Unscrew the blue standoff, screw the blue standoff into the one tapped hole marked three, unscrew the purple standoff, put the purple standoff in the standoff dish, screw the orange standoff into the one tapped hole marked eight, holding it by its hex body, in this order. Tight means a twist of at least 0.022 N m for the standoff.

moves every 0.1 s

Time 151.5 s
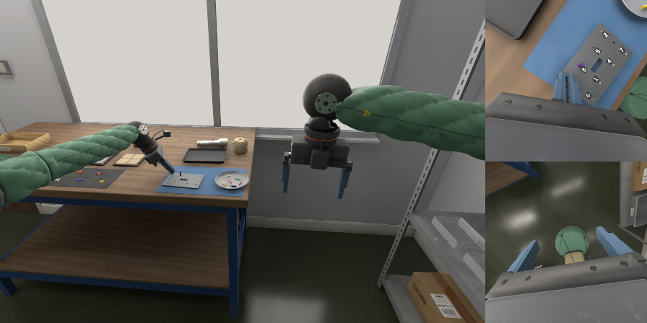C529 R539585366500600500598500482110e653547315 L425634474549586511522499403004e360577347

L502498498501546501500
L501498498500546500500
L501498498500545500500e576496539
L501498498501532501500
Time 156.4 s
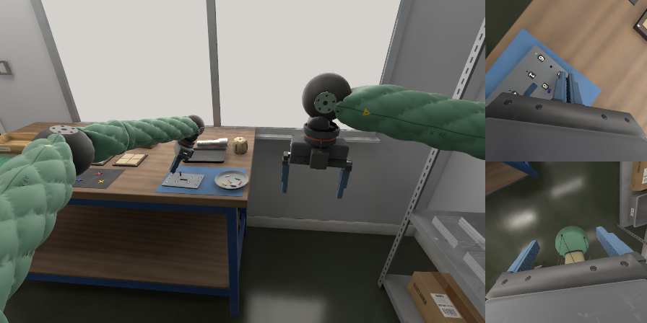C529 R538584365500600500598500482110e652547314 L423634474451586487474500596004e399559368

L499499500500554500500e466488488
L500499499499556499500
L501499499499557499500e461493483
L501499500499556500500
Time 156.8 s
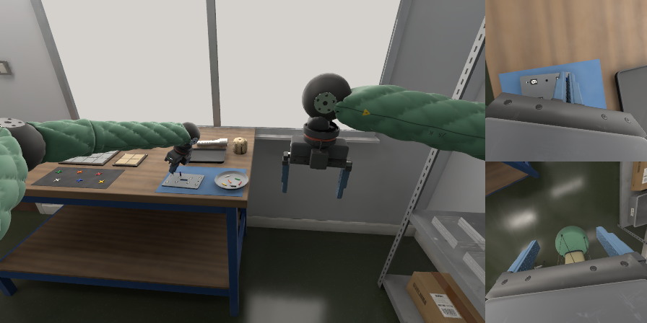C529 R538585365500600500598500482110e652548315 L424635475458586527554500584004e379553360

L501499500499557500500e462500479
L501499499499556500500
L501499499500552500500e469502479
L501499499500545499500e480501486
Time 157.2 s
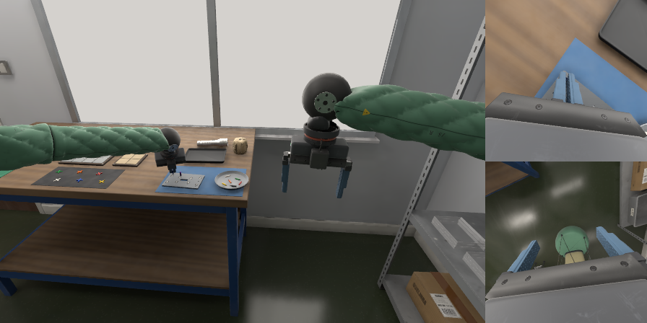C529 R539584366500600500598500482110e653547315 L424634475489586549597500523004e362551349

L501499499500543500500
L501499499500539501500
R501499499 L500499499500536501500e495512497
L500499499500535500500
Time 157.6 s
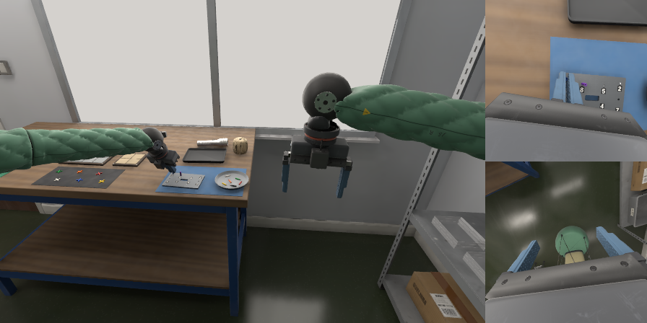C529 R539584366500600500598500482110e653547315 L425634475516587547594500467004e354553343

L500499499500534500500
L500499499500533500500
Re497503503 L500499499500534500500e509532507
L501499499500535500500e514543511
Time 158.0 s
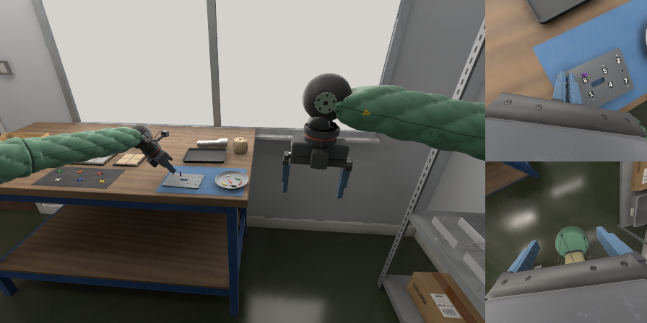C529 R539585366500600500598500482110e653548315 L425634475537587533567500426004e352561342

L501499499500538500500e521549513
L501499498501539500500e529543520
L501500498501542500500
L501499498500545500500
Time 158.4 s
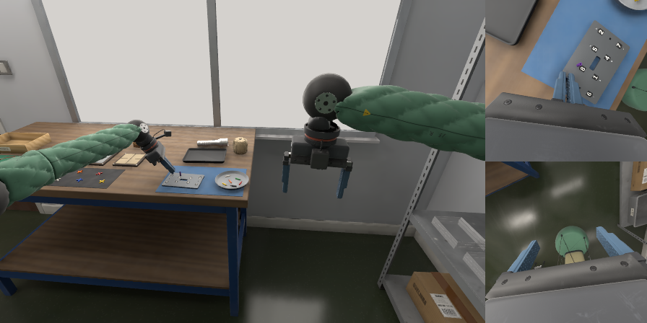C529 R539584366500600500598500482110e653548315 L425634474550587507513500401004e360576347

L501499498500547500500
L501499498500548500500
L501499498501544500500e574495540
L501499497501529501500
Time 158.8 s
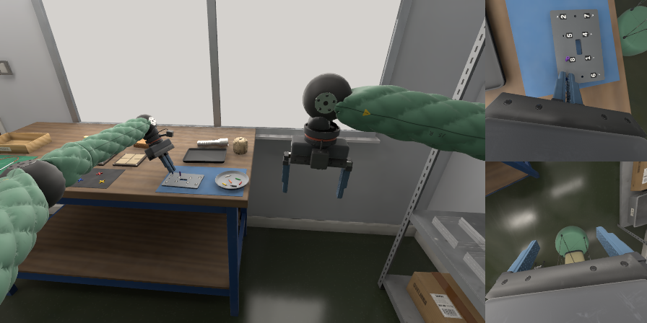C529 R539584366500600500598500482110e653548315 L425634474546586477455500411004e382576360

hold
R499498498
R500498498
L502499498500500500510
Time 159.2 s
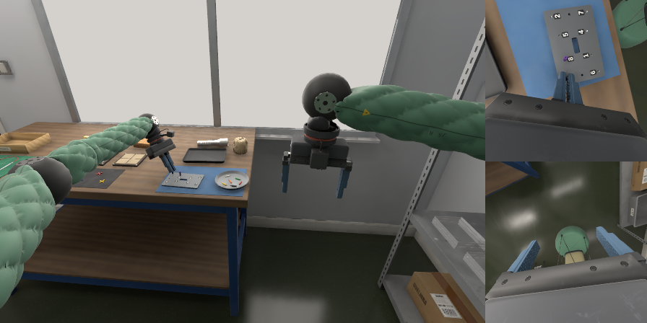C529 R539584365500600500598500481110e653548315 L425634474543586473446500416004e386575362

L501499498500500500509
L501498498
hold
L501497498500497501500
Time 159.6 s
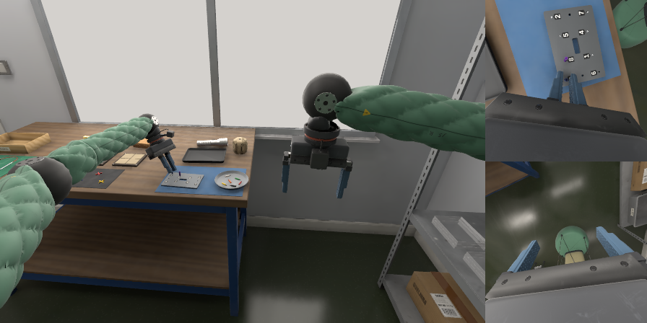C529 R539584365500600500598500482110e653548315 L425634474543586473446500416013e385575362

R500498498 L501498499500482501500
L500498500500464500500
L498498499501454500500e455502476
R500498498 L500497500501451500500
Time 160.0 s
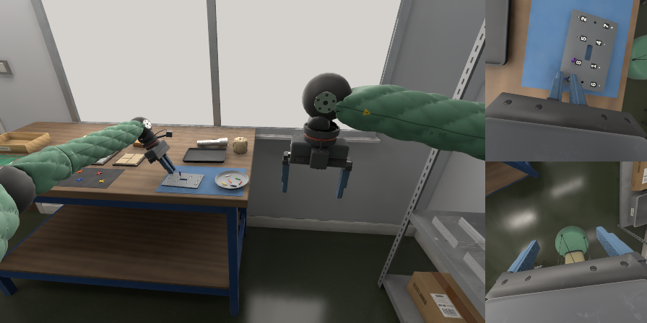C529 R539584365500600500598500481110e653548315 L425634474549587497494500400013e370576353

L502496500501451500500e466484480
R502499499 L502497500500454499500e474473483
L501496500500459499500
R502500499 L500498500500461500500e492485495
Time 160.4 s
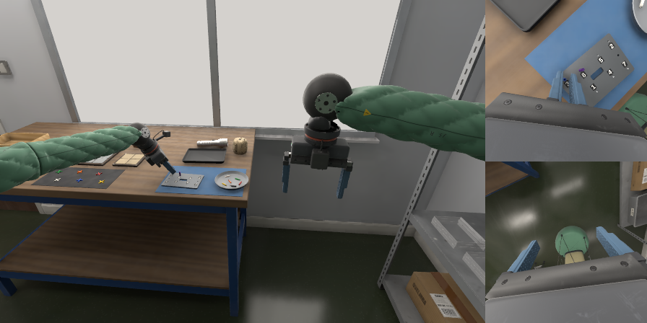C529 R539584366500600500598500482110e653548315 L425634475541587528556500417013e355567344

R500499500 L498498500501462500500
R500499499 L499498499501465500500
L500498498500466500500e505488505
L502497499500466500500
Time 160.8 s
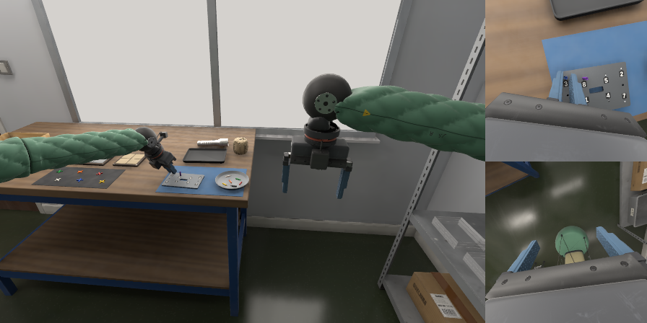C529 R539585366500600500598500482110e653548315 L425635475522587545590500456013e352560341

L501497500500466500500e517485514
L500499499500465500500
L499497499500463500500e523491518
L500498498500460500500
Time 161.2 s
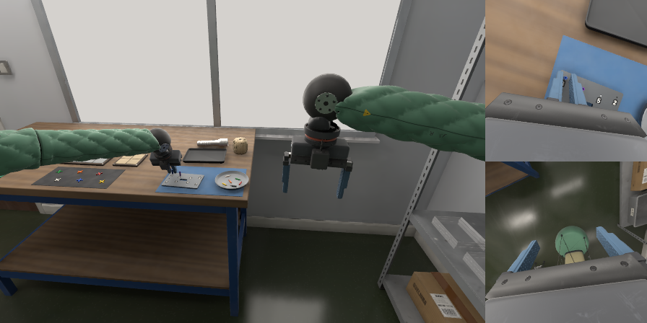C529 R539585366500600500598500482110e653548315 L424634475496587550600500508013e356553345

L500497498500458501500e533498524
L500499498500452501500e542498528
L500498498500446500500
L500498498500443500500e556507533
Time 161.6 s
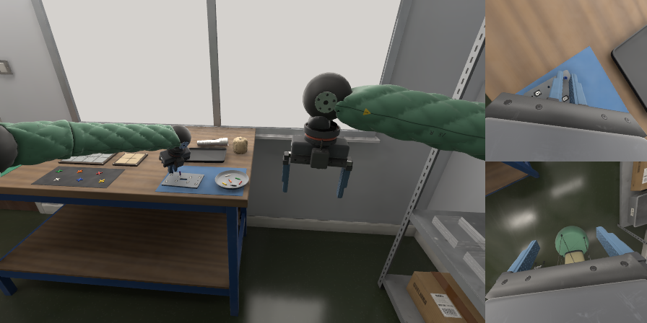C529 R539584366500600500598500482110e653548315 L424634475465587535569499572013e370551354

L500498497500443501500
R500498498 L501497496500443501500e562517531
L501498496499443500500e564521528
L501498496500442500500e566525526
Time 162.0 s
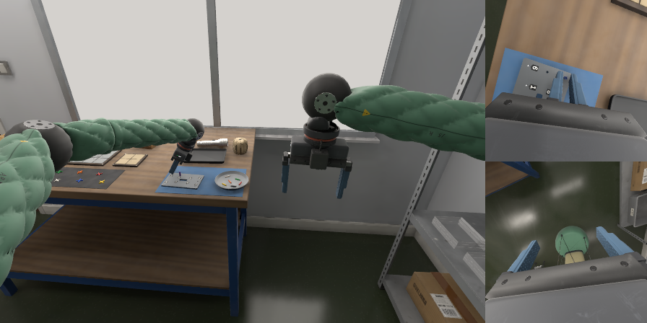C529 R539585365500600500598500482110e652548315 L423634474450587496493500600013e390555365

L502499496500447500487e563529522
L502498496500467500500
L501498497500489500500
hold
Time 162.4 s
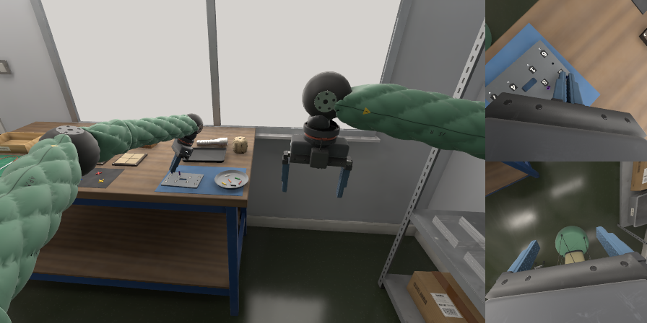C529 R538584365500600500598500482110e652547314 L423634473456587477454500589004e402560369

R500498498 L500497498500504501500
L500497499500523500500
L500498500500544500500e477491493
L499498500500554500500
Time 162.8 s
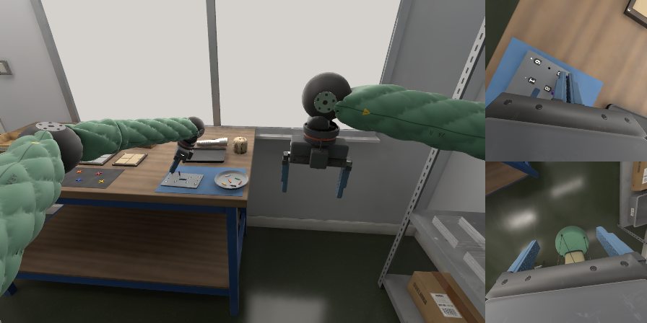C529 R538584365500600500598500482110e652548315 L423634474450586498495500600004e394557366

L501498500500558500500e462488484
L501499500499557499500
L501498500499556499500e461497480
L501498500500556499500
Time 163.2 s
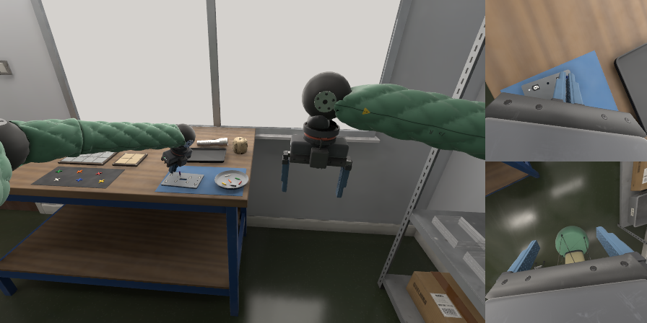C529 R538584365500600500598500482110e652547315 L424634475465587536572500570004e374550357

L501498499500554500500e464505478
L501498499500550500500e473501482
L501498500500546500500
R502499499 L501498500500541500500e485507489
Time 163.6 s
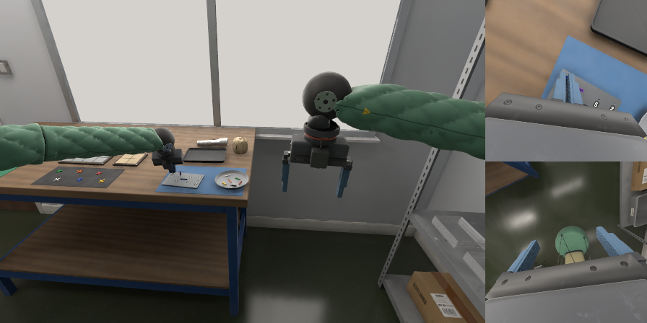C529 R539584366500600500598500482110e653547315 L424634475494587550599501512004e359550346

L501498500500537499500
L501498499500535500500
L500499499500535500500
L501498499500534500500e502518502
